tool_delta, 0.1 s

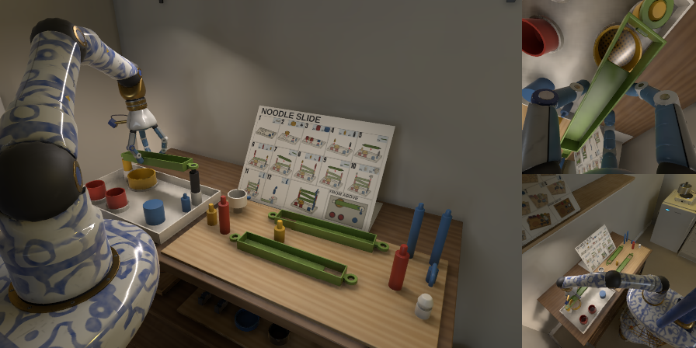R -355 430 1007, 13 99 -5, 51 -2 86, 54, tips 0 -40 147, 27 17 146, -28 18 146. Base. Camera 554, 0 44 90, 100 0 0

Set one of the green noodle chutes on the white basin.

R500499506500500500485t500512498i498493499m503491498 B500500500
